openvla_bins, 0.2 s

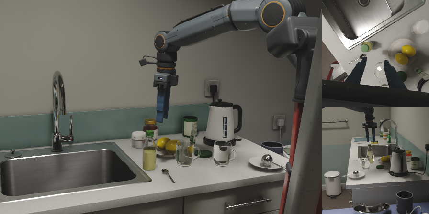R 5 37 1406, -7 97 22, 28 -20 94, 53. Camera 513, 2 -98 -20

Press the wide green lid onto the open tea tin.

158 128 152 134 138 148 180
